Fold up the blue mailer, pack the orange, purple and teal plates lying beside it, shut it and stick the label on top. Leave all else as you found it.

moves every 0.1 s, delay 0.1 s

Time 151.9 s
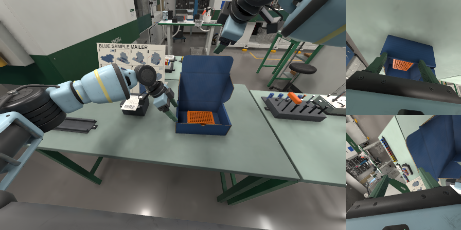C546 R538527370502562579476577440080e596515283 L503595345553585497504501600084e411551302 E505546

R489504517506493489500
R495504510503496494500
R499503505
hold
hold
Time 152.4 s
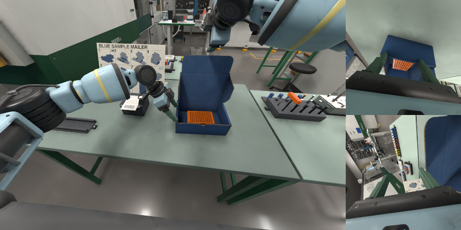C546 R532527377503553585499585447080e591515285 L503595345553585497504501600084e411551302 E505546

hold
hold
R501503505
R502504506
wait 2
R503508503502501500500
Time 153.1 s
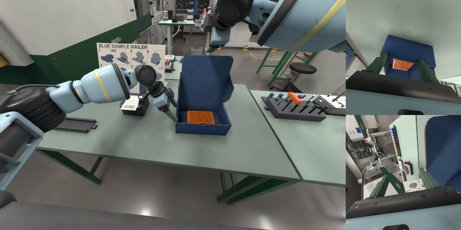C546 R533528378503553585498585447080e591516285 L503595345553585497504501600084e411551302 E505546

R505513500506502500500
R504508486514502499500
R501499471522501499500
R500500468522500499500e523506490
R500503476517500499500e515507494
